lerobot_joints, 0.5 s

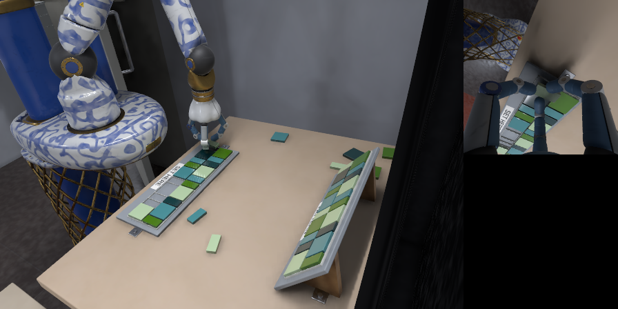R joints -50 32 -24 134 37 26 -7, 323 153 30, -10 0 -100, 100 1 -10, 20, tips 0 -17 131, 17 8 132, -17 7 132. Torso joints 595. Base. Camera 865 -470 523, -50 67 -55, 84 53 -12
{"j1.pos": -49.9, "j2.pos": 32.2, "j3.pos": -24.3, "j4.pos": 133.8, "j5.pos": 37.2, "j6.pos": 26.1, "j7.pos": -6.9, "grip.pos": 14, "thumb_x.pos": 0.0, "thumb_y.pos": -16.6, "thumb_z.pos": 130.6, "index_x.pos": 17.2, "index_y.pos": 8.1, "index_z.pos": 132.1, "middle_x.pos": -16.6, "middle_y.pos": 7.3, "middle_z.pos": 132.2, "t1.pos": 595.2, "forward.pos": 0.0, "left.pos": 0.0, "turn_left.pos": 0.0}

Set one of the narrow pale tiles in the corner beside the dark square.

{"j1.pos": -49.7, "j2.pos": 35.0, "j3.pos": -24.7, "j4.pos": 131.0, "j5.pos": 35.9, "j6.pos": 29.7, "j7.pos": -6.0, "grip.pos": 3, "thumb_x.pos": 0.0, "thumb_y.pos": -15.7, "thumb_z.pos": 130.1, "index_x.pos": 11.0, "index_y.pos": 6.8, "index_z.pos": 128.3, "middle_x.pos": -10.6, "middle_y.pos": 8.3, "middle_z.pos": 129.2, "t1.pos": 595.3, "forward.pos": 0.1, "left.pos": -0.1, "turn_left.pos": 0.0}
